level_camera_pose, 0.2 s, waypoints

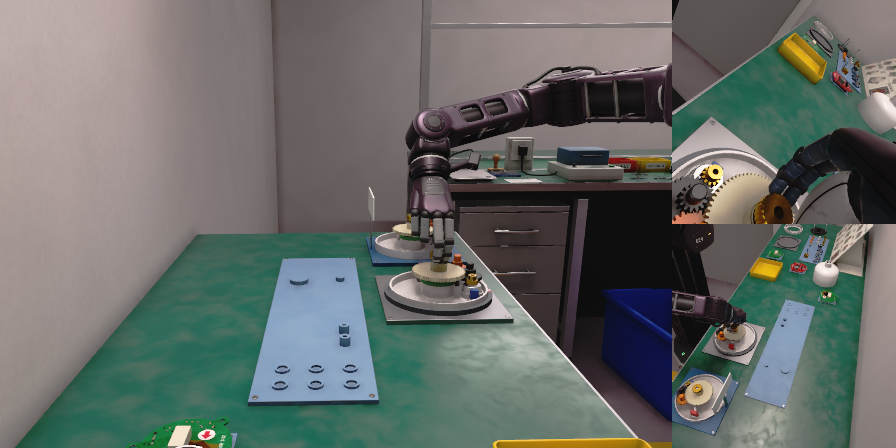R 159 254 824, 0 100 0, -5 0 -100, 25, tips 13 20 104, 20 57 105, 6 57 105, -8 34 55, -18 33 50. Base. Camera 332, 0 24 97, 100 1 0
R540563456500600500495500400025t500500500i500500500m500500500r500500500l500500500 B500500500

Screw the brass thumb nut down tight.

R540564456501600500470501404007t499507498i500498499m500498499r500500497l501500498
